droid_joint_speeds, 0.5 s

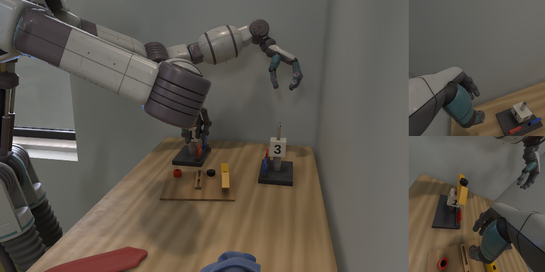R joints 77 28 -92 118 34 -68 58, 533 116 154, 4 -3 -100, 78 62 1, 41, tips 21 27 153, 34 89 155, 9 89 154. L joints 72 25 -26 53 66 -77 -10, 915 254 309, -14 -34 -93, -92 38 0, 41, tips 21 -28 153, 30 -88 154, 6 -89 154. Torso joints 558. Base. Camera 337 -1180 549, 17 94 -29, 98 -18 0

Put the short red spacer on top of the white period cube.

[-0.12, 0.11, -0.18, 0.03, -0.06, 0.38, -0.30, 0.65, 0.000, 0.000, 0.000, 0.000, 0.000, 0.000, 0.000, 0.000, 0.000, 0.00, 0.00, 0.00, 0.01, 0.00, 0.00, 0.00, 0.66, 0.000, 0.000, 0.000, 0.000, 0.000, 0.000, 0.000, 0.000, 0.000, 0.000, 0.000, 0.000, 0.000]
